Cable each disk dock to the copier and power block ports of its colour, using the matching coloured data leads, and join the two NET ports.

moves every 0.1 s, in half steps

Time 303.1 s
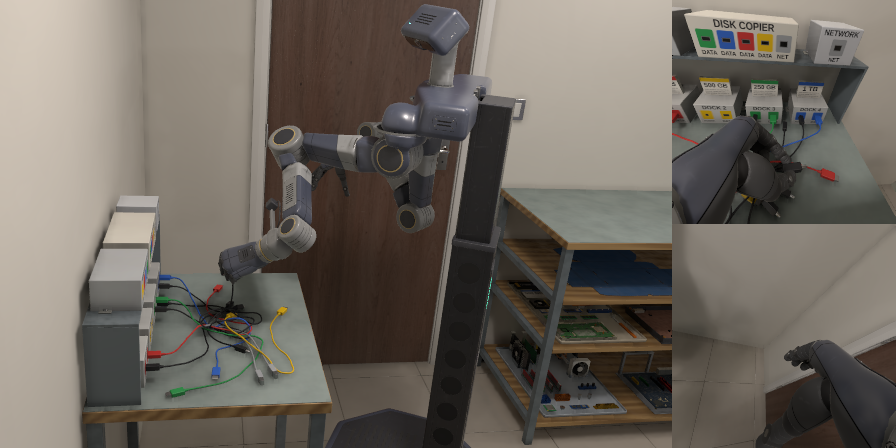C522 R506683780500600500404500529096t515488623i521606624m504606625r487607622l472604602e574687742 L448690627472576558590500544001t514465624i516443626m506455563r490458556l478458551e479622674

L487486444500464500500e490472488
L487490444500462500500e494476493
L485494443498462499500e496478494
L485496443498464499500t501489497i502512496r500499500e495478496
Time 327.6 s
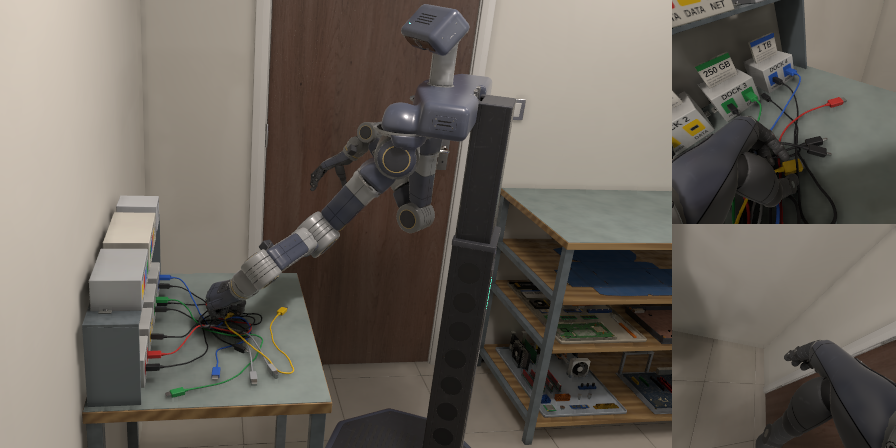C522 R506683780500600500404500529096t515488623i521606624m504606625r487607622l472604602e574687742 L451711613511590542597500475009t515471624i516436624m506456574r490460565l479461559e500671651

Li499496501m500500501r500500501
Li499497501
hold
hold
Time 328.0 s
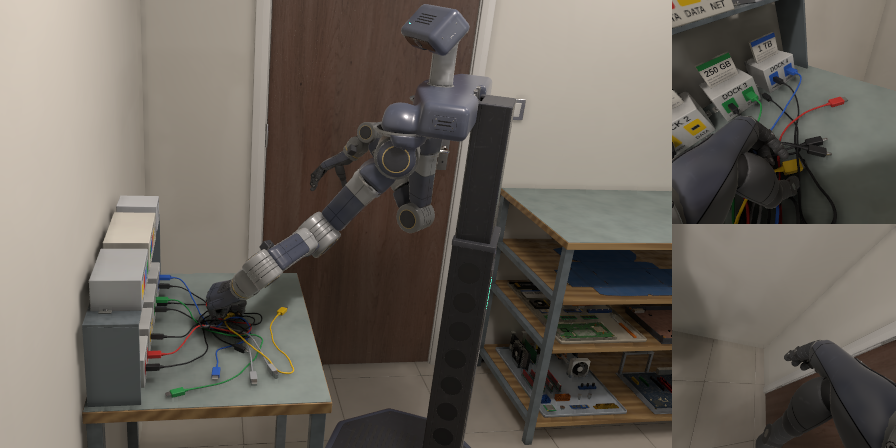C522 R506683780500600500404500529096t515488623i521606624m504606625r487607622l472604602e574687742 L451711613510591541597500476014t515474624i515432626m506456575r490460566l479461559e501671651

L502498501t500495500i500505500
Li500506500
Li501506500
Lt500496500i501506500
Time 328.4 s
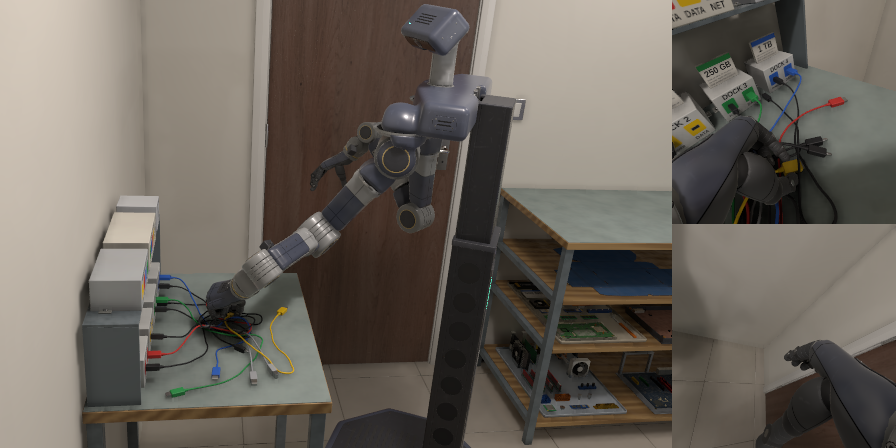C522 R506683780500600500404500529096t515488623i521606624m504606625r487607622l472604602e574687742 L451711613510591541597500476007t515469624i516437626m506457575r490460566l479461559e501671651

Lt500497500i500502499
Lt500497500
Lt500497499i500506498m500500499r500500499
Lt500493498i501511498m500500497r500500498l500500498
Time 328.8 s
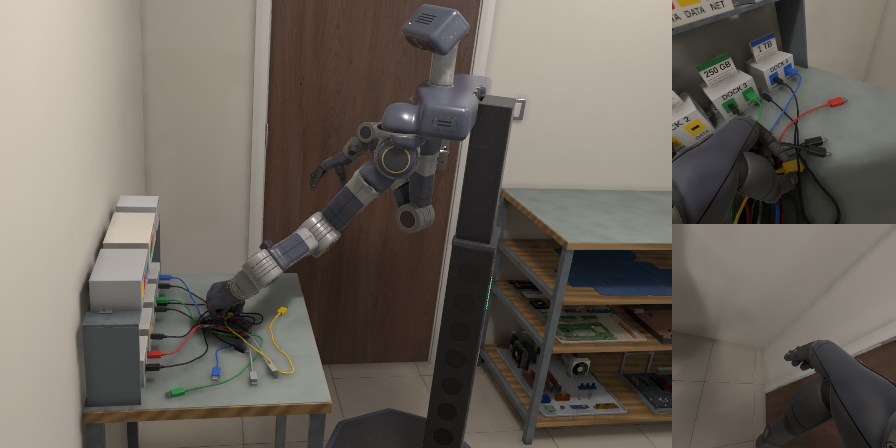C522 R506683780500600500404500529096t515488623i521606624m504606625r487607622l472604602e574687742 L451711613510591541597500476005t515468624i515439625m506456574r490460566l479461559e501671651

Lt501491497i502513497r500500497l501500497
Lm500500497r500500497
Lt501490497i502512496m500500497r500500497l501499497
Lm500500497r500500497
Lm500500497r500500497l500500498
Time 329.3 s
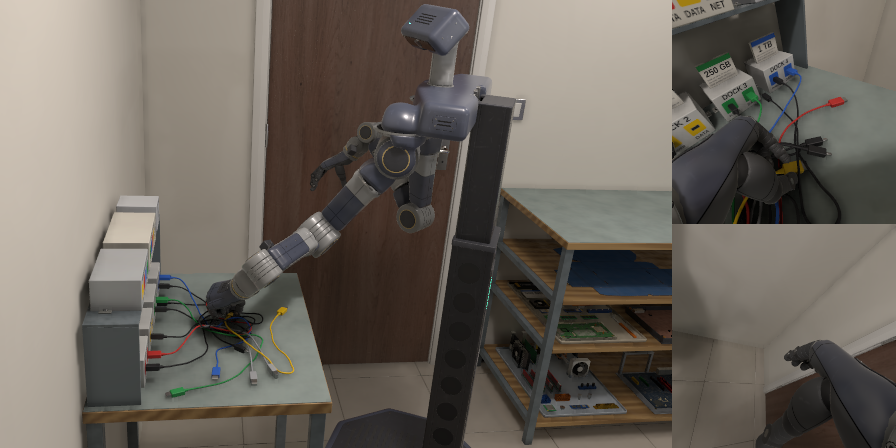C522 R506683780500600500404500529096t515488623i521606624m504606625r487607622l472604602e574687742 L451711613510591541597500476004t515468624i516441626m506456570r490460562l479460556e501671651

Lm500500497r500500497l500500498
hold
Lm500500497r500499497l500499498
hold
L503496499t501486496i502515495m500500497
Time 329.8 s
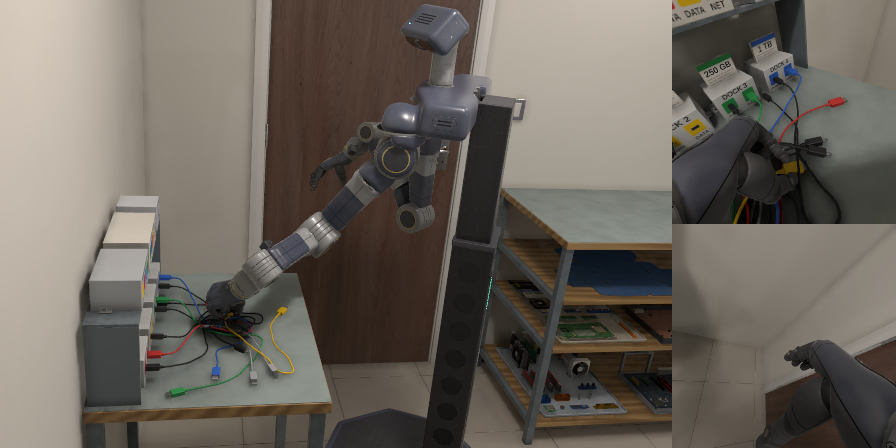C522 R506683780500600500404500529096t515488623i521606624m504606625r487607622l472604602e574687742 L451711613510591541597500476004t515468624i516441626m506456566r490459558l479460552e501671651

L500492494t502479493i504521492m500499498r499499499l500499499
L499484487500498500500t502480493i503520492m500499498e485488494
L499474485500492500500t502486496i502513495m500499498r500499499l500499499
L501466485500484500500t501501501i499498501m500500499r500498499
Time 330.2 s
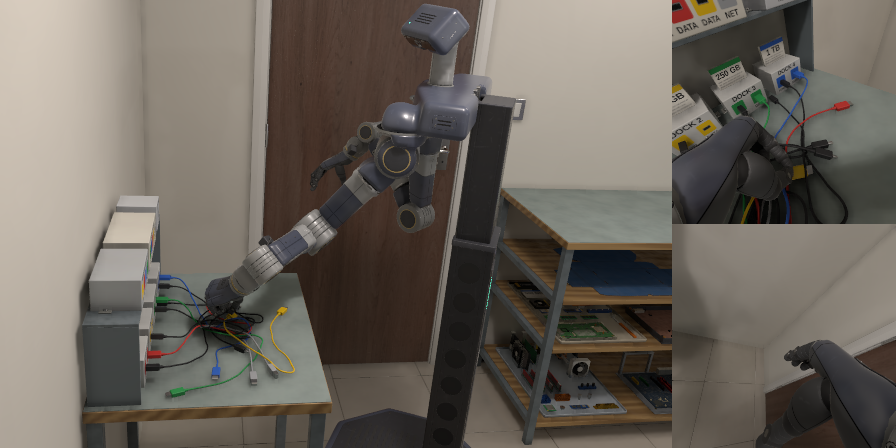C522 R506683780500600500404500529096t515488623i521606624m504606625r487607622l472604602e574686742 L450707610508591541598500480000t514459622i517451623m506455563r490459557l478458551e498669650

L502460490500476500500i500499501m500500501r500499500l501500500
L503458497497472501500t501502502i499497503m500502511r500502510l501503508
L504464500497470501500t501499501
L504474500498472499500t501498501i500501501
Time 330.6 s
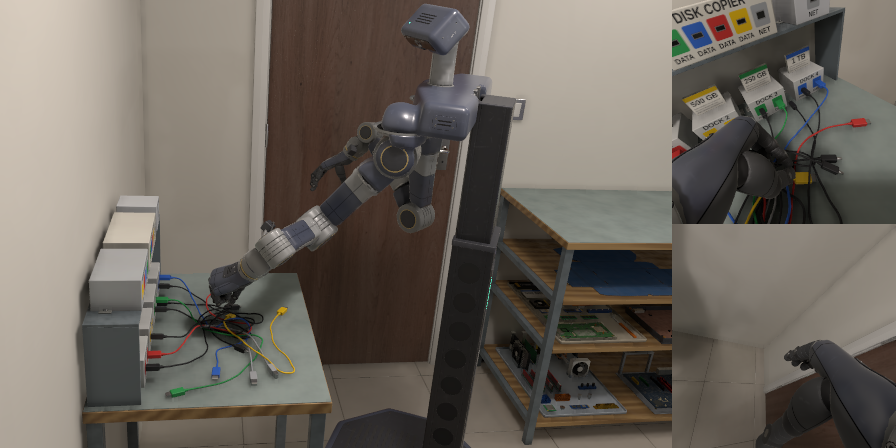C522 R506683780500600500404500529096t515488623i521606624m504606625r487607622l472604602e574686742 L450699609499591541600500502000t515461624i516447626m506457573r490460565l479461558e499669655

Lt500496501
Lt500496500
Lt501493498i501509497r500499499
Lt501491496i501511496m500500497r500500497l501500497
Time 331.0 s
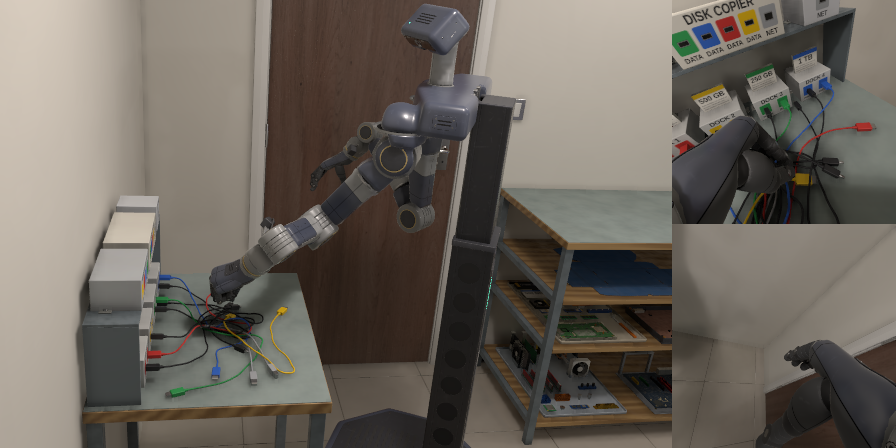C522 R506683780500600500404500529096t515488623i521606624m504606625r487607622l472604602e574686742 L450698609498591541600500505000t515459625i517448626m506457574r490460566l479461559e499669657

Lt501496498i501506498
Lm500500497r500500498l501500498
L502504501502508501500t501498499i501502499m500500499
L503512503504520501500t500505500i499494501m500500502r500500501l500500501
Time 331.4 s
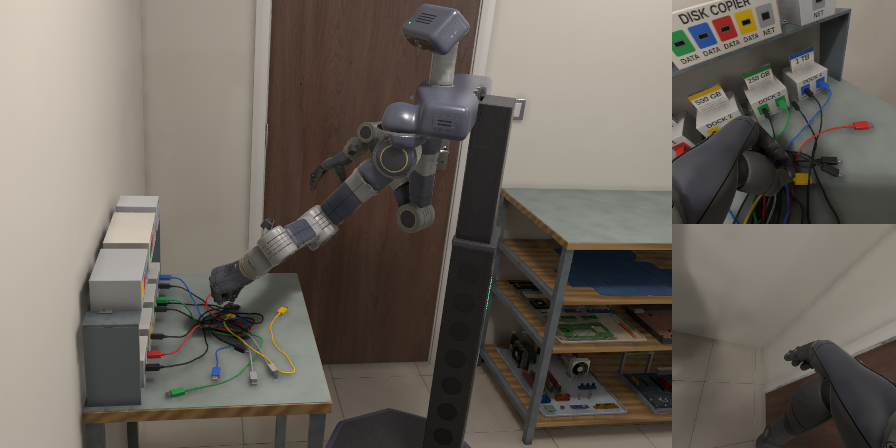C522 R506683780500600500404500529096t515488623i521606624m504606625r487607622l472604602e574686742 L450699609500591542600500501000t515460624i517449625m506457571r490460563l480461557e499669656

L502522505504526500500t500511500i498487500m500500503r500500502l500500503
L502528507504528500500t500512500i498486500m500500503
L502532507506528500500t500508500r500500502
L502534505506526500500
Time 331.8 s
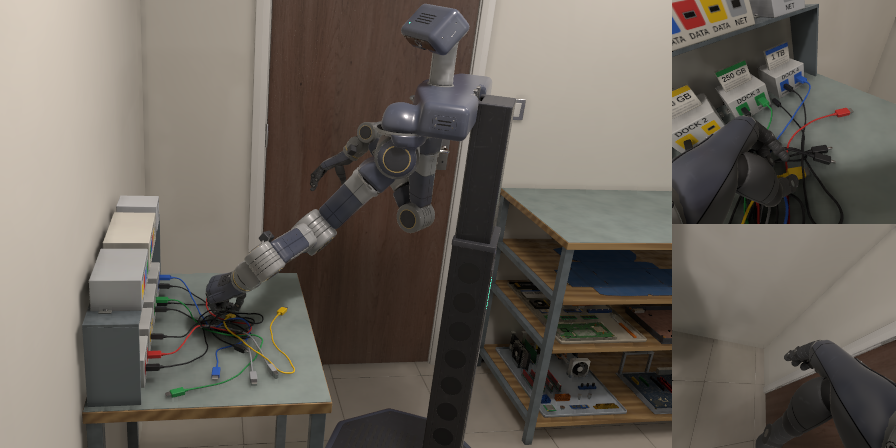C522 R506683780500600500404500529096t515488623i521606624m504606625r487607622l472604602e574686742 L451705611508589544598500482010t515471624i515436625m507457574r490460566l479461559e498669650

L504532506503518499500
L503528503500508500500
L504524501
L502518501i500501500
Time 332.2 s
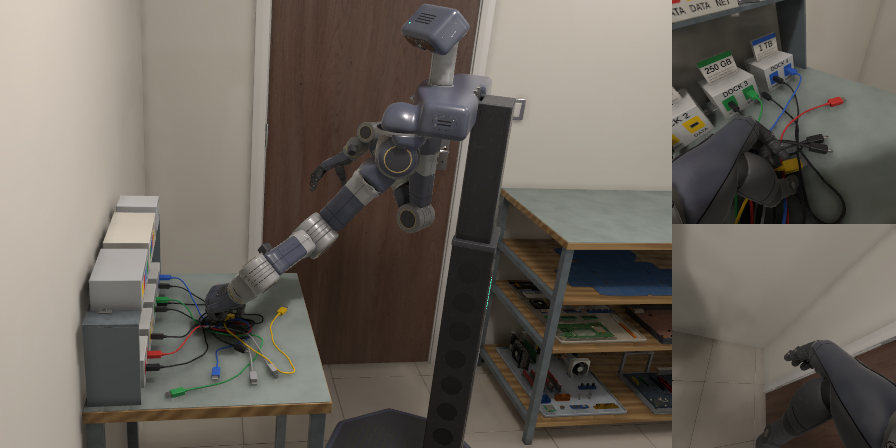C522 R506683780500600500404500529096t515488623i521606624m504606625r487607622l472604602e574686742 L451711612513589544596500473011t515472624i515434626m507457574r490460566l479461560e499671648

hold
L502502501l500499500
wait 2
Lt500499500i500502500
L501498503t500495500i500505500
Li500506500
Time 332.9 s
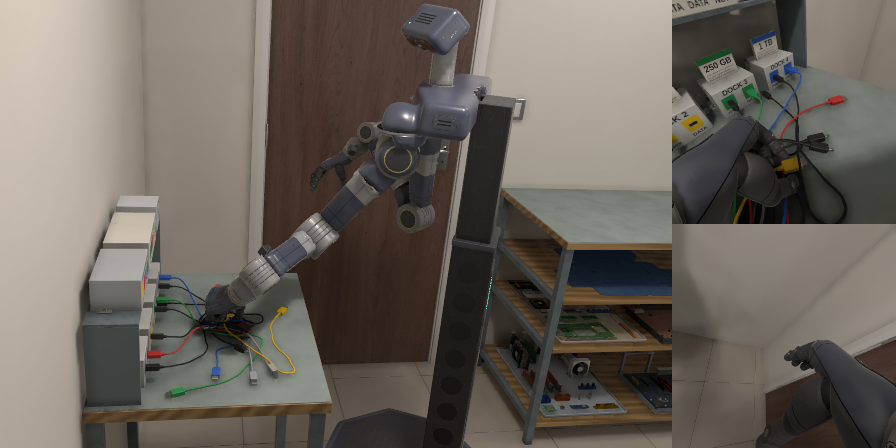C522 R506683780500600500404500529096t515488623i521606624m504606625r487607622l472604602e574686742 L451712612512589544596500474009t515471624i515436626m507457574r490460566l479461559e500671648

Lt500496500i501506500
Li500502499
Lt500496499i501507498r500500499
Lt501491498i502511497m500500497r500500497l500500498
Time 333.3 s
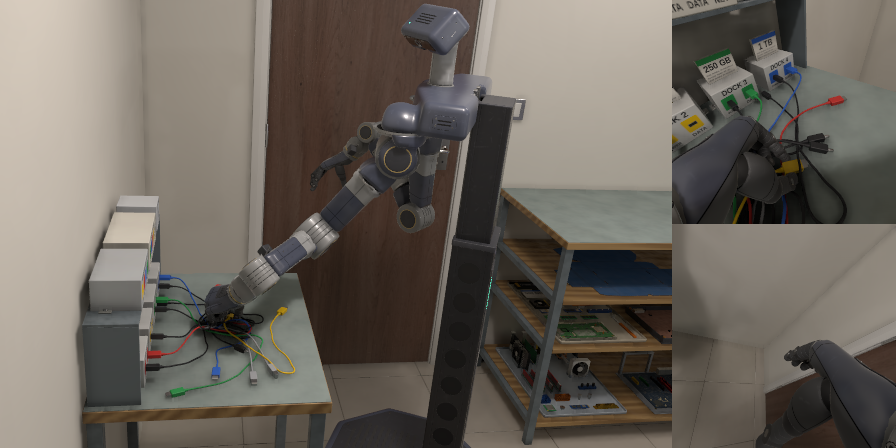C522 R506683780500600500404500529096t515488623i521606624m504606625r487607622l472604602e574686742 L451712612512589544596500473005t515469625i515440626m507457574r490460566l479461559e500671648

Lt501487496i502514496
L501498498t502485496i503515495m500500497r500500497l500500497
L501494496t503478492i504522491m500500497r500500497
L500490496t502477491i504523490m500500497r500500497l501500498
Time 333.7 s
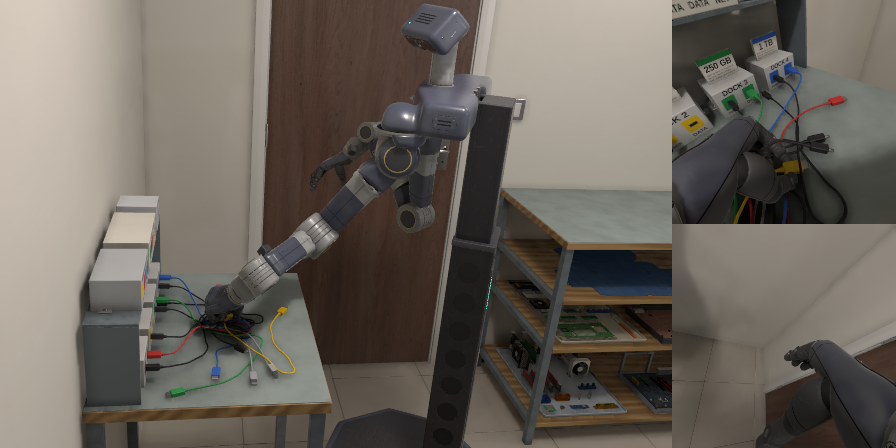C522 R506683780500600500404500529096t515488623i521606624m504606625r487607622l472604602e574686742 L451712612512589544596500473004t515468624i516441626m507457571r490460563l479460557e499671648

L500484494t503477491m500500497r500500497l501499498
L501478492500498500500i502524490m500500497r500500497l501499498
L500472494497490501500e490490509
L501468496496482500500t503477492m500500497r500499497l500500498
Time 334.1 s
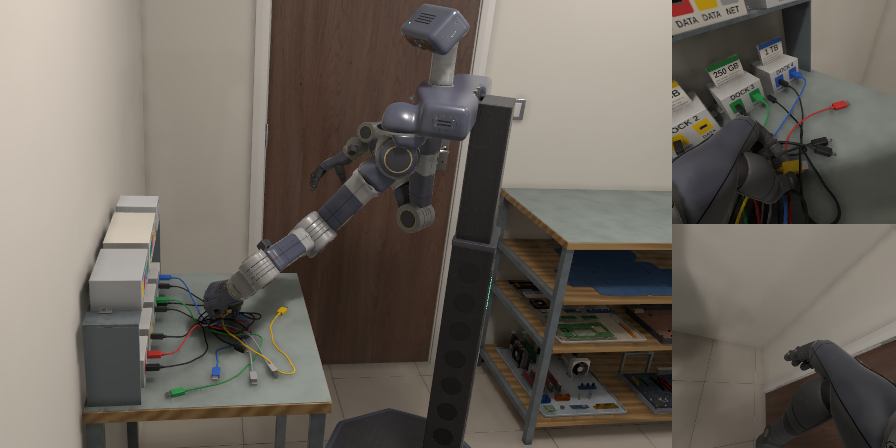C522 R506683780500600500404500529096t515488623i521606624m504606625r487607622l472604602e574686742 L450708610510589544597500477003t514467624i516441626m507457567r491460559l479460554e498669648

L504466500496480500500
L504466500496480500500m500499497l500500498
L504470501496478500500
L504476501496480500500r499499499l500499499
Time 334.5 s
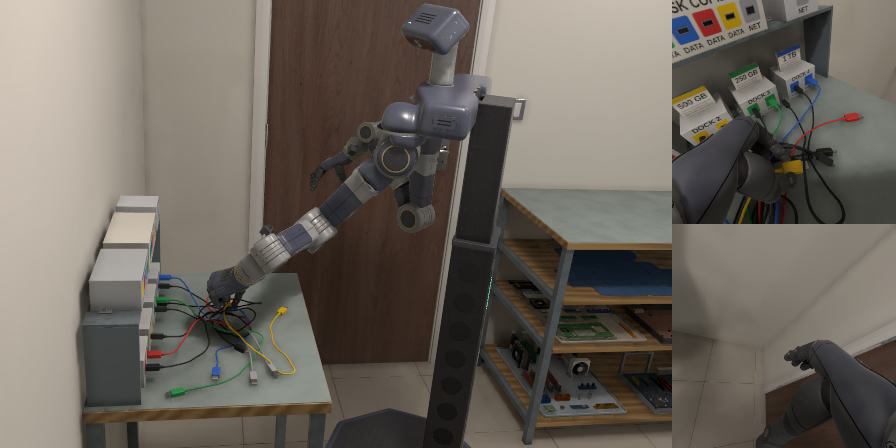C522 R506683780500600500404500529096t515488623i521606624m504606625r487607622l472604602e575686742 L450701610503591542600500493004t514467624i516441626m507456564r491459557l479460552e499669653

L504488501497488501500
L502496501
Lm500499499r500498499l500499499
hold
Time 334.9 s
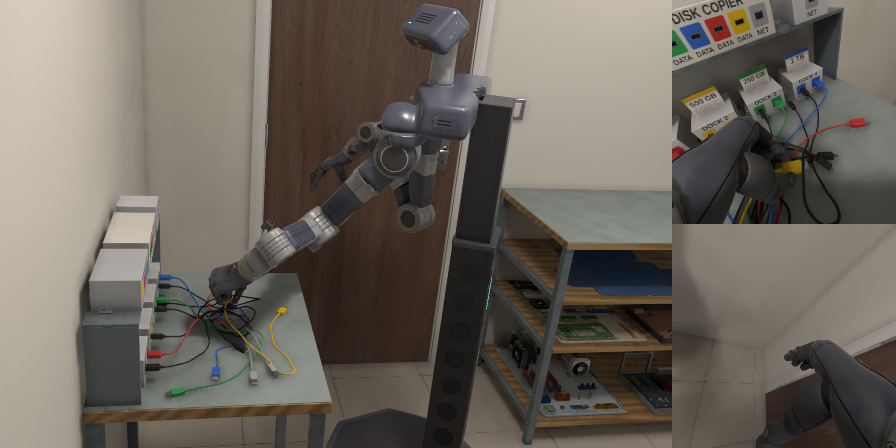C522 R506683780500600500404500529096t515488623i521606624m504606625r487607622l472604602e575686742 L450699610501591541600500498004t514467624i516441626m507455563r490458556l478458551e499669655

hold
hold
L504496495489496500500
L503496491477490500500
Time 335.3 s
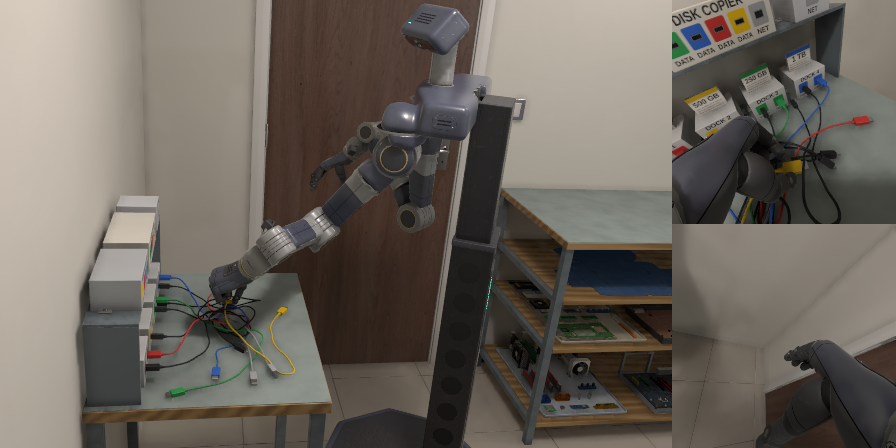C522 R506683780500600500404500529096t515488623i521606624m504606625r487607622l472604602e575686742 L450699609500593536600500501004t514467624i516441626m507454562r490457556l478458551e500670656

L502492488473488499500
L501488485475488499500
L502486484475488499500e518506521
L502484484475488497500e514504520
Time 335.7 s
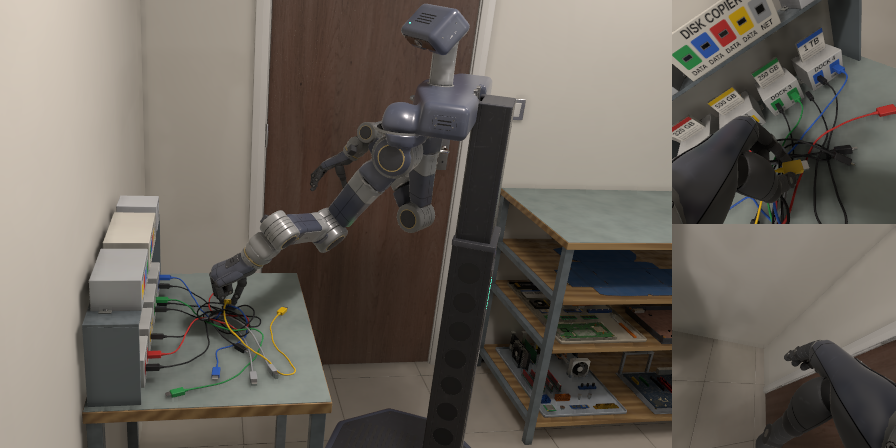C522 R506683780500600500404500529096t515488623i521606624m504606625r487607622l472604602e575686742 L450698605498598519600500509004t514467624i516441626m507454562r490457556l478458551e505672661

L501484485484492498500
L500484487492496499500
L501490492496498500500
hold
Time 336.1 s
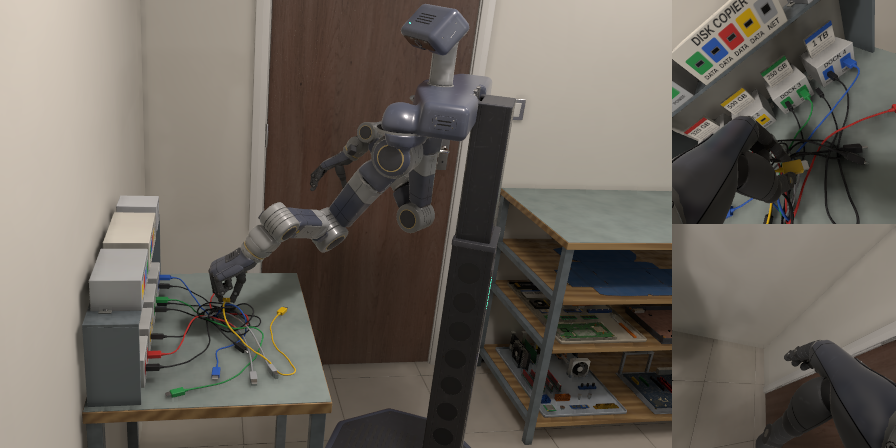C522 R506683780500600500404500529096t515488623i521606624m504606625r487607622l472604602e574686742 L450695602499600510599500513004t514467624i516441626m507454562r490457556l478458551e506672662

hold
hold
L501494498504492501500
L500490496506482500500
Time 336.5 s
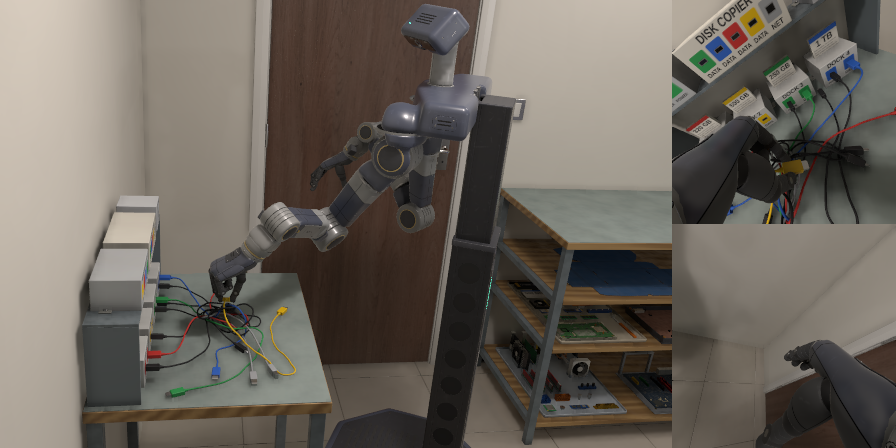C522 R506683780500600500404500529096t515488623i521606624m504606625r487607622l472604602e574686742 L450694602498599512598500518004t514467624i516441626m507454562r490457556l478458551e506672662

L498488493508474501500
L499486491509468503500
L497482490511466504500
L493482489511466504500e482478519
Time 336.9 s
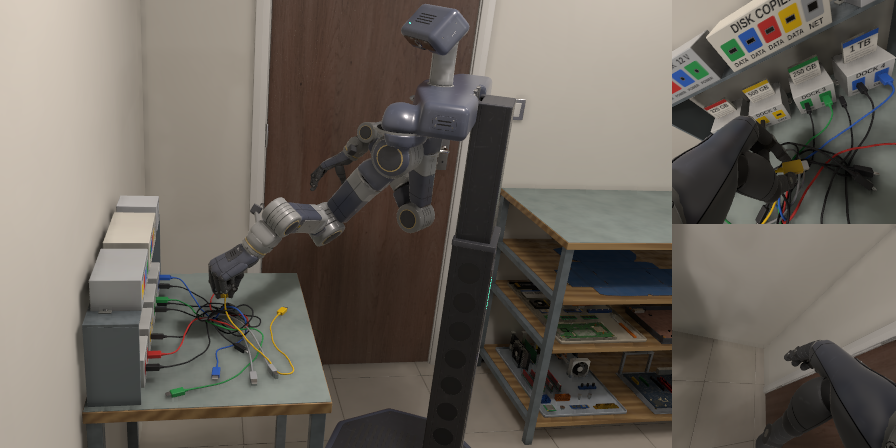C522 R506683780500600500404500529096t515488623i521606624m504606625r487607622l472604602e574686742 L449691600492598518591500541004t514467624i516441626m507454562r490457556l478458551e503669665

L488484485511464506500e480476518
L485486484509466505500e484480515
L481494482508466507500e485480512
L475500480508466507500
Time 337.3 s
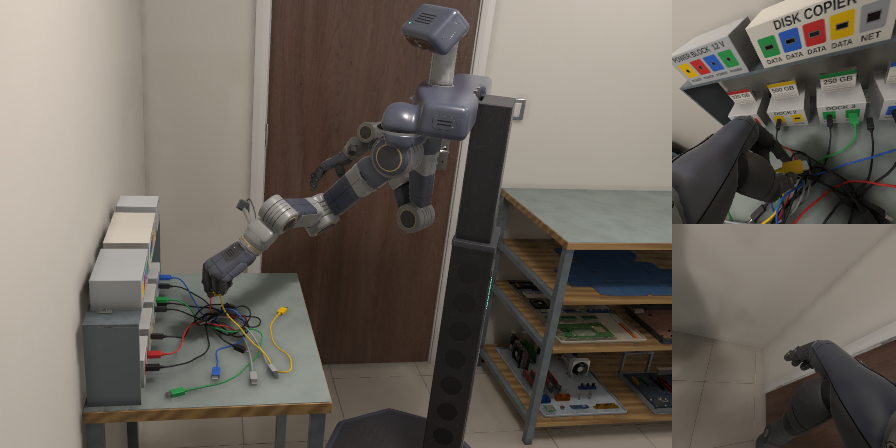C522 R506683780500600500404500529096t515488623i521606624m504606625r487607622l472604602e574686742 L444689597482596522577500564004t514467624i516442626m507454562r490457556l478458551e499664669

L475506480508466507500
L476510483507466509500
L478516485507466509500
L479518488507466511500
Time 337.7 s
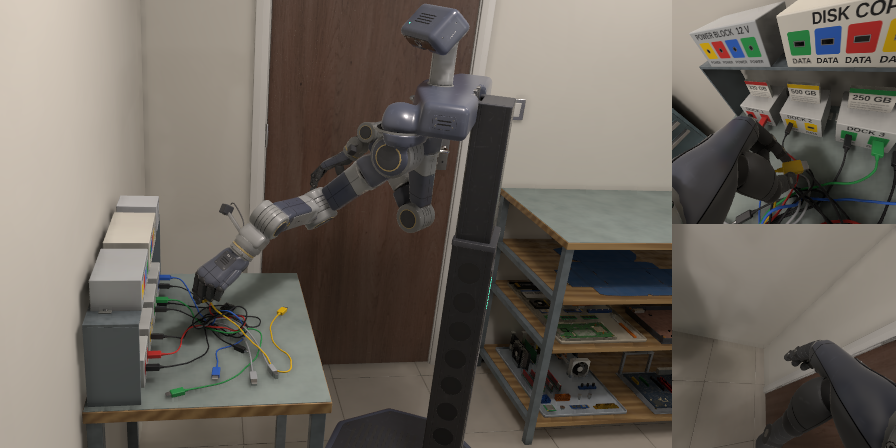C522 R506683780500600500404500529096t515488623i521606624m504606625r487607622l472604602e574686742 L438692593470593522558500582004t514467624i516442626m507454562r490457556l478458551e498661672

L480520491505466510500
L482524491505464510500
L483526494505464510500t504476491i504523490e497478526
L482528496503466510500e495474526
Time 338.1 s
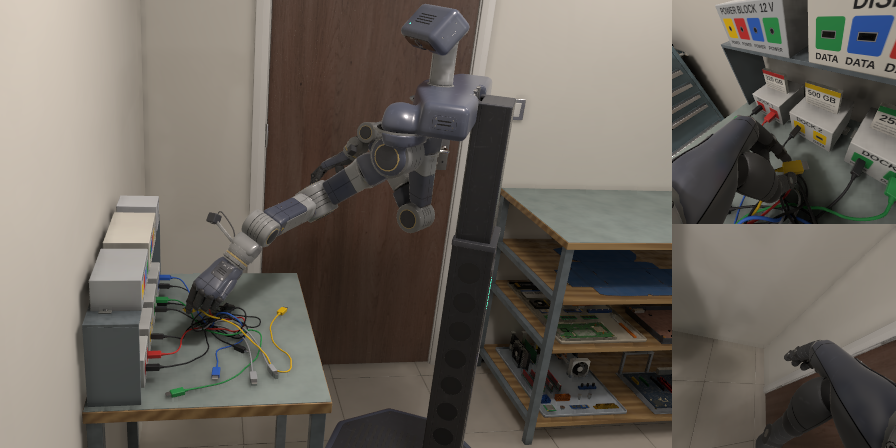C522 R506683780500600500404500529096t515488623i521606624m504606625r487607622l472604602e574686742 L433698591457589515534500594004t514467624i518441626m507454562r490457556l478458551e498658677

L482526498502466511500
L482526496502466511500
L481524495502466511500
L481520495500464511500t507477491
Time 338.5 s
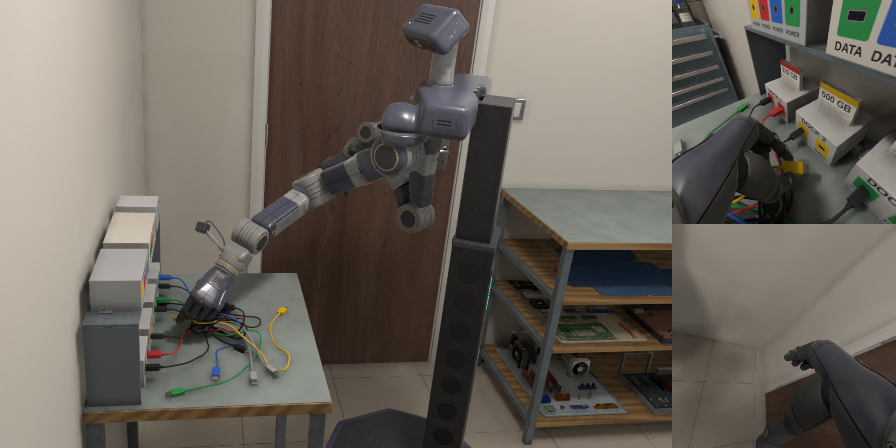C522 R506683780500600500404500529096t515488623i521606624m504606625r487607622l472604602e575686742 L428704590447585504508500600003t512466624i520442626m507455562r490457556l478458551e496651681

L482514498500466511500
L483510500500468513500e463434503
L487508500498470510500e475454499
L487504500498474510500e498496499
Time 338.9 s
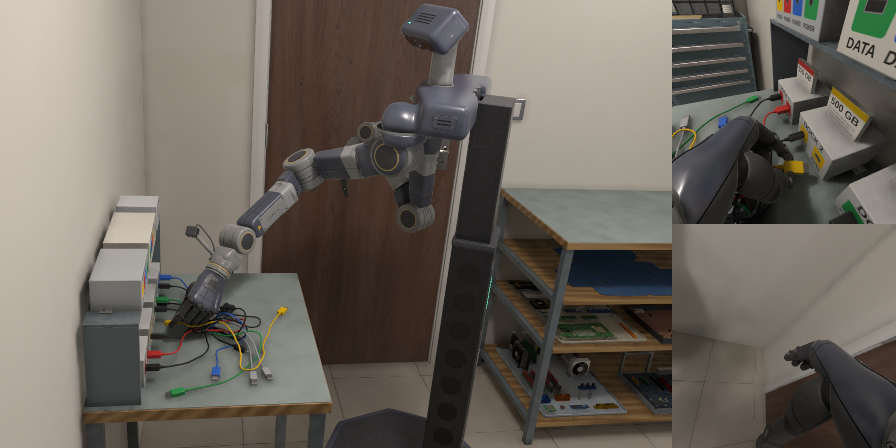C522 R506683780500600500404500529096t515488623i521606624m504606625r487607622l472604602e575686742 L423706590441580491484500599003t513466624i520441626m507455562r490457556l478458551e489638682

L490502498499476508500t508477491i500524489e520538499
L495502496498482506500e525550496
L497500497
L499500497i503523490
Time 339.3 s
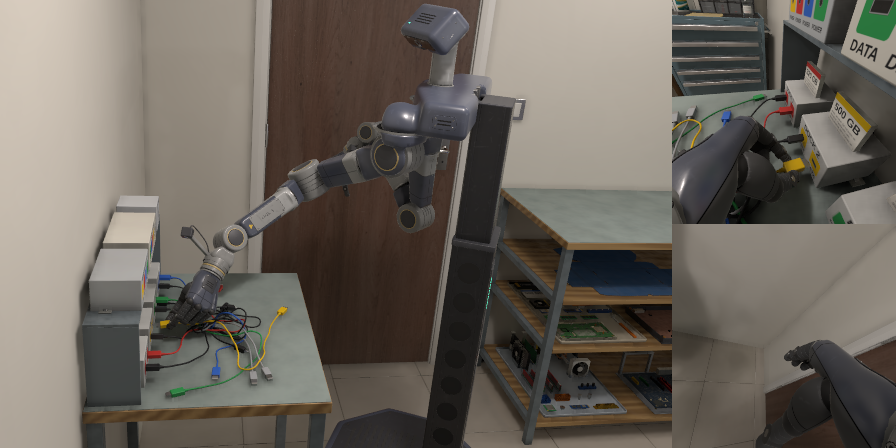C522 R506683780500600500404500529096t515488623i521606624m504606625r487607622l472604602e575686742 L421706589439578484474500597004t519467624i516442626m507455562r490457556l478458551e492645682

L501500498500498500500
Lt500477491
hold
hold
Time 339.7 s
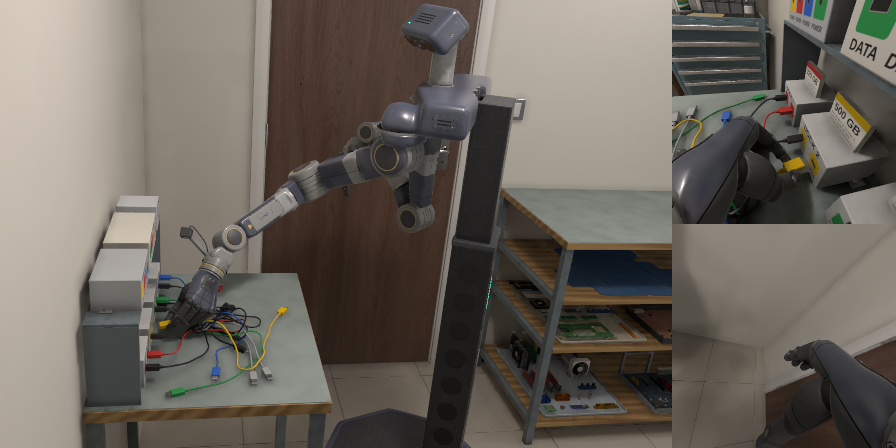C522 R506683780500600500404500529096t515488623i521606624m504606625r487607622l472604602e575686742 L421707589440578483474500596004t520467624i516442626m507455562r490457556l478458551e493646682

L500498500503510499500
L498500499503520497500t498477491e470460493
L499498497501524496500
L500498496501522496500
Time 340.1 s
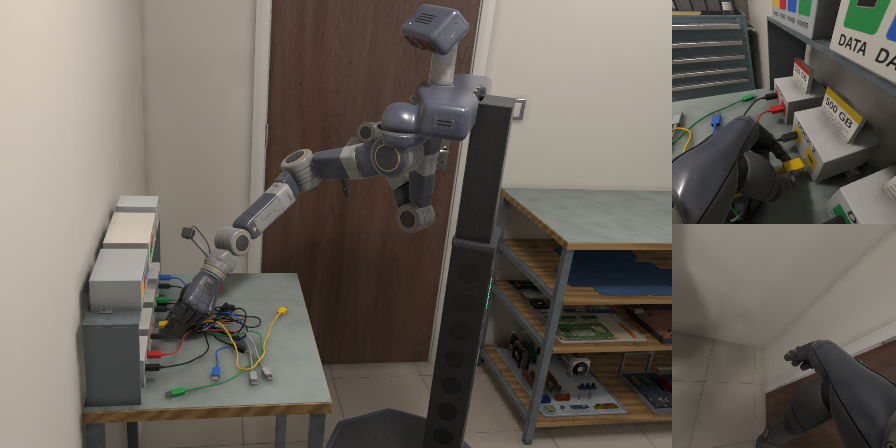C522 R506683780500600500404500529096t515488623i521606624m504606625r487607622l472604602e574686742 L420707589440579493487499599004t518467624i516441626m507455562r490457556l478458551e487638681

L501498496499514497500
hold
L502498501500500500500
hold
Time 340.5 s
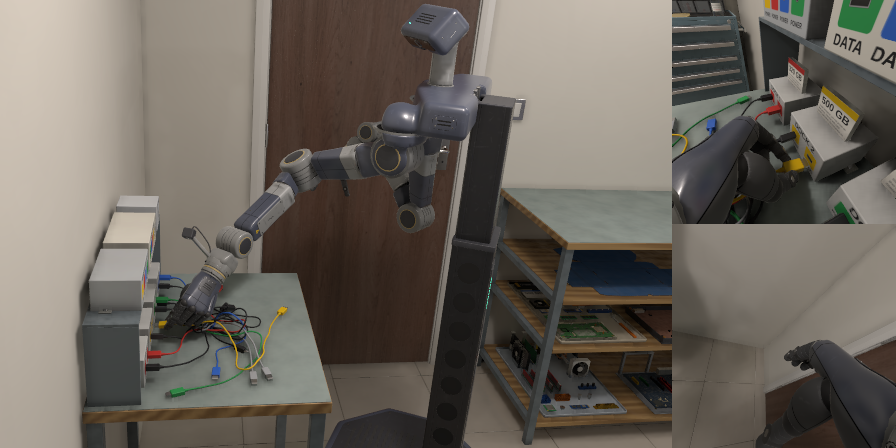C522 R506683780500600500404500529096t515488623i521606624m504606625r487607622l472604602e574686742 L420707589440580495491500600004t517467624i516441626m507455562r490457556l478458551e487638680

hold
hold
Lt499477492
hold
L503498497
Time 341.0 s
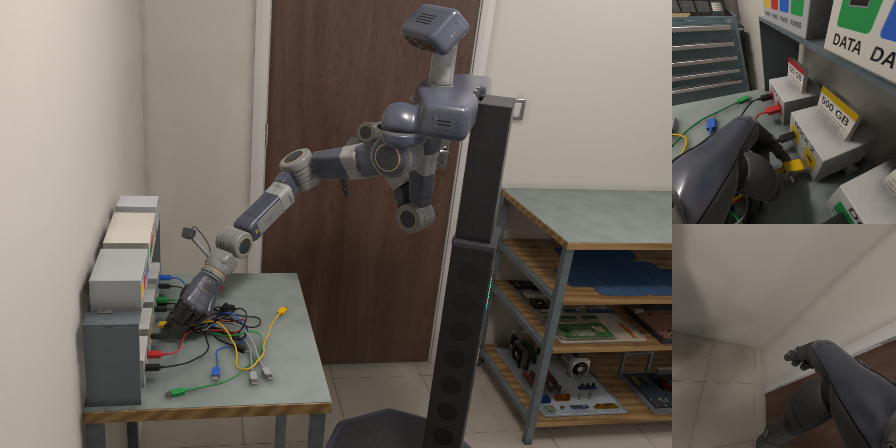C522 R506683780500600500404500529096t515488623i521606624m504606625r487607622l472604602e574686742 L420707589440580495491500600004t516467624i516441626m507455562r490457556l478458551e487638680

hold
hold
hold
L504500500500492500500e492482499
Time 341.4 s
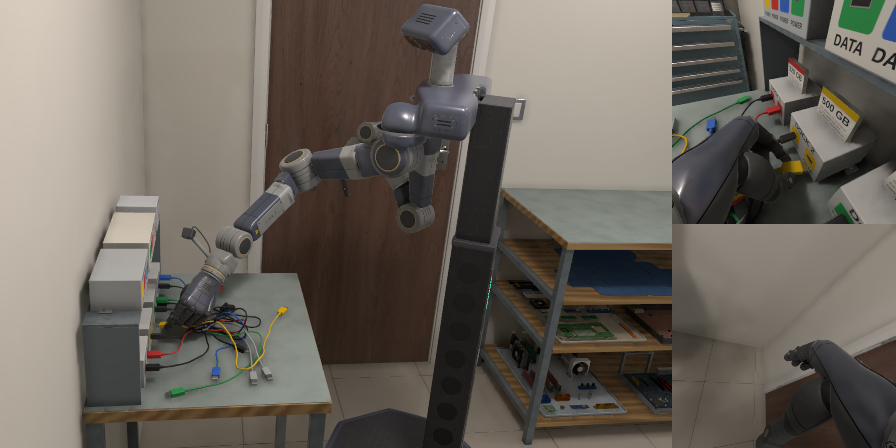C522 R506683780500600500404500529096t515488623i521606624m504606625r487607622l472604602e574686742 L420707589440580495491500600004t513467624i516441626m507455562r490457556l478458551e487638680

L499500502500484500500t504479492i504522491e494486500
L497498503500482500500i504521491
L497498501500478500500
L498498499500472500500t503480493i502520492
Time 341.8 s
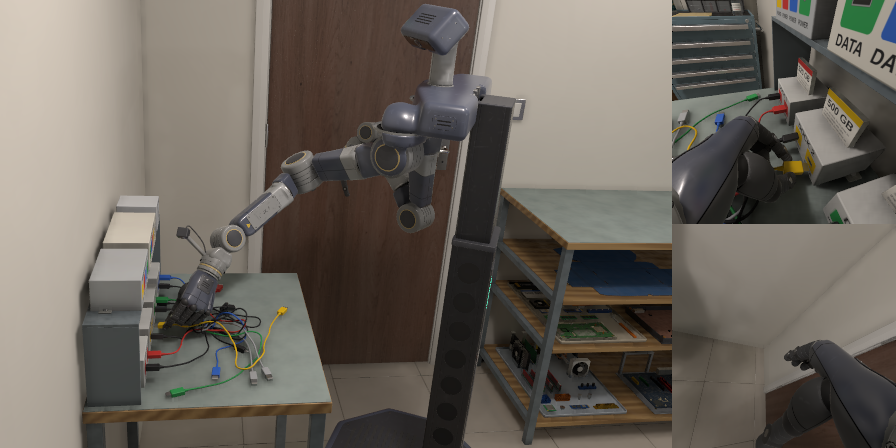C522 R506683780500600500404500529096t515488623i521606624m504606625r487607622l472604602e574686742 L419707589442580487477500597004t513467624i518441626m507455562r490457556l478458551e489641680

L498498499500476500500t504481493
L496498499e502510494
Le496498494
L496498499
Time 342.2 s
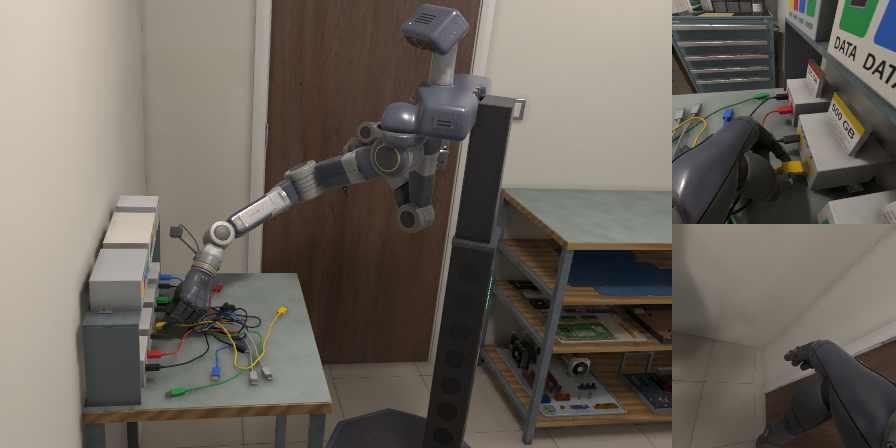C522 R506683780500600500404500529096t515488623i521606624m504606625r487607622l472604602e574686742 L418707588444580481467500594004t513467624i516441626m507455562r490457556l478458551e490645679

hold
L497500501
L496500500
L496498500
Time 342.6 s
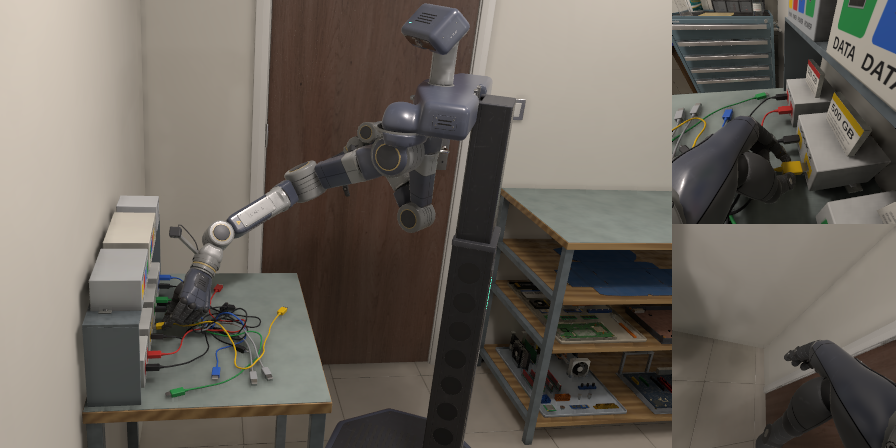C522 R507683780500600500404500529096t515488623i521606624m504606625r487607622l472604602e575686742 L418707588444580481467500594004t513467624i516441626m507455562r490457556l478458551e490645679

L495498502
hold
L496500500t506481493i503519492
hold
